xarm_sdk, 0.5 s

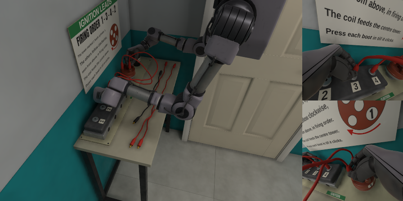R 569 -111 943, -9 79 -60, 99 12 1, 8, tips 14 34 124, 21 58 125, 5 56 125, -12 43 56, -28 40 50. L 569 162 923, 8 -75 -65, -99 -12 2, 8, tips 13 -34 124, 21 -59 126, 5 -56 125, -12 -43 55, -28 -40 51. Base. Camera 37 864 1647, 27 -68 -68, -93 -38 1
right.set_servo_cartesian([569.1, -110.8, 943.1, 179.4, -52.9, 97.5])
right.set_gripper_position(75)
right.move_thumb(13.8, 34.0, 124.2)
right.move_index(21.4, 58.5, 125.3)
right.move_middle(5.0, 56.4, 125.0)
right.move_ring(-11.8, 42.6, 55.7)
right.move_little(-27.8, 40.2, 50.3)
left.set_servo_cartesian([568.7, 161.7, 923.4, 178.6, -49.1, -82.0])
left.set_gripper_position(73)
left.move_thumb(13.3, -34.4, 124.3)
left.move_index(21.5, -58.7, 125.5)
left.move_middle(5.0, -56.5, 124.5)
left.move_ring(-11.8, -42.8, 55.4)
left.move_little(-27.7, -39.9, 50.9)
base.move(0.0, 0.0, 0.0)

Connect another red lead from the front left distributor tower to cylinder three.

right.set_servo_cartesian([563.5, -109.6, 932.8, 179.5, -52.9, 97.4])
right.set_gripper_position(0)
right.move_thumb(18.7, 63.2, 111.1)
right.move_index(20.5, 41.0, 117.6)
right.move_middle(5.0, 43.2, 118.1)
right.move_ring(-11.6, 42.7, 55.6)
right.move_little(-27.3, 39.5, 50.9)
left.set_servo_cartesian([563.9, 160.8, 912.9, 178.4, -49.1, -81.9])
left.set_gripper_position(0)
left.move_thumb(18.6, -63.7, 112.3)
left.move_index(20.5, -40.6, 118.2)
left.move_middle(5.0, -44.3, 118.3)
left.move_ring(-11.6, -42.4, 55.7)
left.move_little(-27.4, -39.6, 50.7)
base.move(0.1, 0.0, 0.0)
